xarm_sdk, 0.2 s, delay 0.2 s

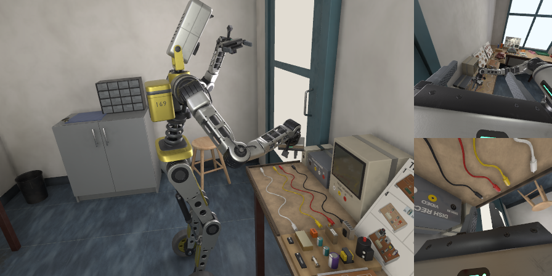R 491 -240 95, 29 42 -86, -82 57 1, 28. L 390 101 588, 10 -99 -13, -98 -8 -16, 110. Base. Camera -144 -1227 666, 21 90 -37, 96 -26 -9
right.set_servo_cartesian([491.3, -240.3, 94.6, 179.6, 30.6, -125.0])
right.set_gripper_position(216)
left.set_servo_cartesian([390.2, 101.2, 587.7, -127.8, -78.2, -136.7])
left.set_gripper_position(850)
base.move(0.0, 0.0, 0.0)

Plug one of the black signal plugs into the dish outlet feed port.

right.set_servo_cartesian([518.0, -228.8, 65.1, 179.9, 31.0, -116.9])
left.set_servo_cartesian([390.0, 101.5, 587.5, -127.8, -78.3, -136.7])
base.move(-0.1, 0.0, 0.0)
